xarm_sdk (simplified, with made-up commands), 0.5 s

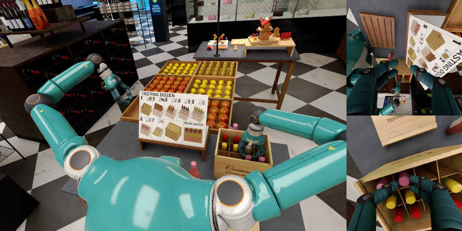R 392 -304 210, 0 0 -100, 24 97 0, 23, tips 0 -21 144, 12 18 146, -12 19 147. L 435 316 427, 1 -49 -87, 100 1 1, 26, tips 0 22 146, 12 -21 147, -12 -21 147. Base. Camera -211 -205 902, 73 31 -61, 31 -94 -11
right.set_servo_cartesian([391.6, -303.7, 210.1, 179.9, 0.3, 166.1])
right.set_gripper_position(153)
right.move_thumb(0.0, -21.2, 144.5)
right.move_index(11.5, 18.4, 146.3)
right.move_middle(-11.5, 18.9, 146.7)
left.set_servo_cartesian([435.3, 315.7, 426.9, 179.6, 29.6, 90.3])
left.set_gripper_position(172)
left.move_thumb(0.0, 21.8, 145.7)
left.move_index(11.5, -20.9, 146.8)
left.move_middle(-11.5, -20.9, 146.8)
base.move(0.0, 0.0, 0.0)

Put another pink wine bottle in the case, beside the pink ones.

right.set_servo_cartesian([365.4, -230.4, 248.0, 180.1, -0.1, 179.1])
right.set_gripper_position(171)
right.move_thumb(0.0, -21.5, 145.5)
right.move_index(11.5, 20.6, 146.3)
right.move_middle(-11.5, 20.9, 146.7)
left.set_servo_cartesian([435.4, 315.9, 426.6, 179.5, 29.6, 90.3])
left.set_gripper_position(175)
left.move_thumb(0.0, 21.7, 145.8)
left.move_index(11.5, -21.3, 146.9)
left.move_middle(-11.5, -21.3, 146.8)
